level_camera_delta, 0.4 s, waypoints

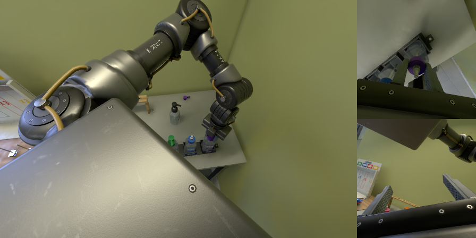R -55 447 123, -53 -50 68, 83 -47 29, 110. L 155 576 282, -1 100 0, 74 1 -68, 34. Base. Head 43 56. Camera 711, 0 83 55, 100 0 0

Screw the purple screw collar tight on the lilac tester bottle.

R501500500 L502500500499609499496 B500500500 E500500
